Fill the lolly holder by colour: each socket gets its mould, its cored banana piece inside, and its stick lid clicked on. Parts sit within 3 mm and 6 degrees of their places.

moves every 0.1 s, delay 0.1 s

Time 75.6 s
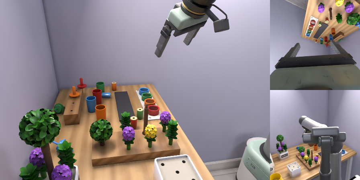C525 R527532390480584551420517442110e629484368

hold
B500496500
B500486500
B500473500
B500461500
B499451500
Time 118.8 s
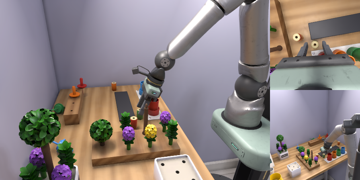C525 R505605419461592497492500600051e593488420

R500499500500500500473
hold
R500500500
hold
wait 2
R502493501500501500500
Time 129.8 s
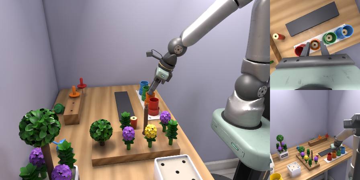C525 R517595444457590508516499599035e611484429

R495486486501493498516
R491489477501489498500
R487495471500485497500
R486500469500483497500
R487502469499482498500
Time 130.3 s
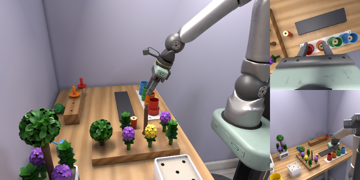C525 R512591433460592501496498600051e609485427

R487504469499482499500
R486505470499483499500
R487506470499483499500
R486506470499483500500
R486507470499482501500
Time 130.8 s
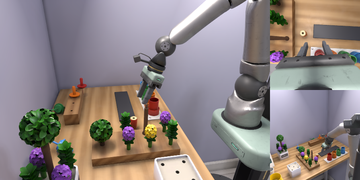C525 R504593414465592485460499592051e598486422

R487508471499483501500
R490508478499488501500
R493507485499492501500
R497504493
R499501498500499500500
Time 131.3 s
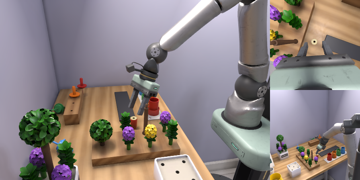C525 R499597404468592477442500582051e590489420

R500500500
hold
R500502500e499501496
R499509499
R498516498
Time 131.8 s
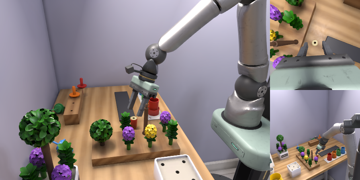C525 R499599403468592477442500582051e589489419

R497516499
R498513498
R499508499
hold
hold
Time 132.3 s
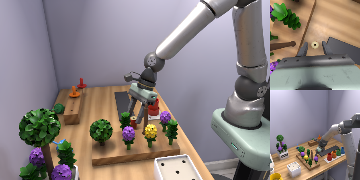C525 R498605403468592477442500582051e585491418

R500500500500500500473
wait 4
R500500500500500500496
hold
hold
R501490500
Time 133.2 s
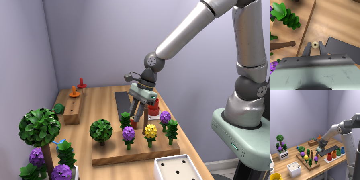C525 R498605403468592477442500582028e585491418

R502478502
R507469508500503500500
R512465514500506500500
R519468522500509499500
R524474528500511499500
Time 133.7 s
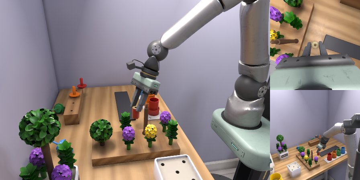C525 R503589409466592480450500586028e600486422

R527481532500513500500
R528486533500514500500
R526493530500513500500
R522499526501511500500
R515504518501507500500
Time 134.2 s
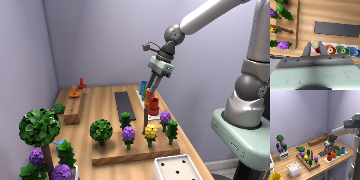C525 R517583424462592488470500595028e619484431

R508508509500503500500
R503507503
hold
hold
hold
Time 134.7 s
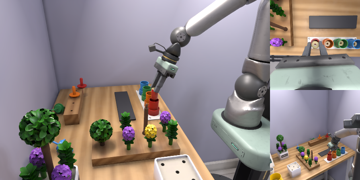C525 R520585428461592490474500597028e620484432

hold
hold
R499500500
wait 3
R500510499502501500500
R500519499503501501500
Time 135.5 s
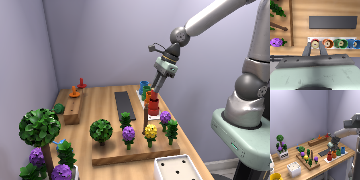C525 R520588428461592492475498597028e618484431

R500522499503500501500
R500519500
R500512500
R500505501500500500510
R500501500500500500507
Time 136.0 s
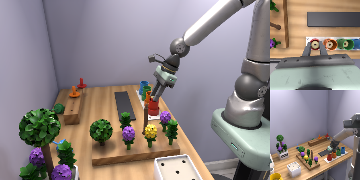C525 R520595428461592493475496597037e613484429

R500500500
hold
hold
hold
R498489498500498500500
R495477496502496501491
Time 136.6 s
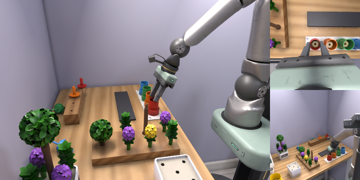C525 R519593427461592493474496596035e614484429

R486471490506488501500
R476471482510479501500
R470478477513474502500
R468486476514472502500
R466492476515471502500
